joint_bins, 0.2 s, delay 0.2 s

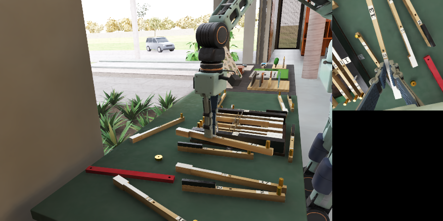R joints -32 56 27 78 -29 52 -104, 426 449 96, 1 1 -100, 16 99 1, 10. Torso joints 444. Base. Camera 234 1129 405, 42 -85 -32, -90 -43 -5

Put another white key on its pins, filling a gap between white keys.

128 111 115 154 142 114 181 0 128 128 128 128
